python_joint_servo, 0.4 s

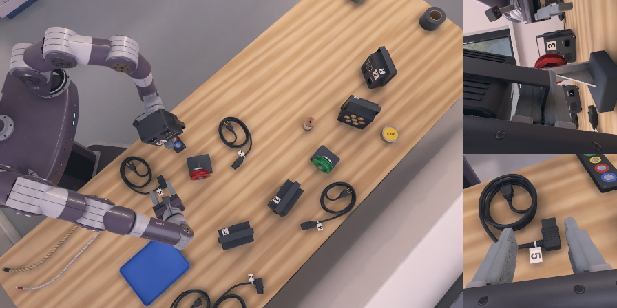R joints 10 71 33 27 -143 -99 -149, 461 -122 71, -53 69 -49, 79 61 0, 56. L joints 8 61 32 93 -68 -93 64, 475 41 117, 51 -86 1, 30 17 -94, 7. Torso joints 730. Base. Camera 746 -254 1215, -4 25 -97, 99 11 -1
right.servo_j([0.168, 1.239, 0.574, 0.471, -2.498, -1.730, -2.593])
right.gripper.move(0.056)
left.servo_j([0.147, 1.058, 0.554, 1.631, -1.191, -1.616, 1.120])
left.gripper.move(0.007)
torso.move(0.730)
base.move(0.000, 0.000, 0.000)

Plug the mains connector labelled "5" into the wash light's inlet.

right.servo_j([0.160, 1.237, 0.582, 0.475, -2.493, -1.718, -2.594])
left.servo_j([0.147, 1.056, 0.554, 1.633, -1.190, -1.612, 1.119])
left.gripper.move(0.000)
